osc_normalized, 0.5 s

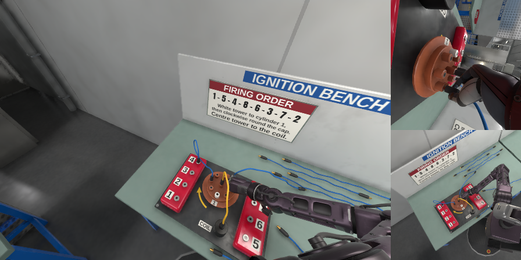R 392 -249 936, 79 -18 -59, 18 98 -6, 2, tips 12 30 104, 13 51 105, 6 38 52, -8 36 46, -18 35 42. Base. Camera 127 -18 1568, 68 -15 -71, -22 -98 0

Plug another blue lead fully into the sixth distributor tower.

[0.002, 0.014, 0.037, 0.011, 0.004, -0.013, 0.87, -0.029, -0.203, 0.099, -0.036, 0.207, 0.108, 0.000, 0.000, 0.000, 0.000, 0.000, 0.000, 0.000, 0.000, 0.000, 0.000, 0.000, 0.000]
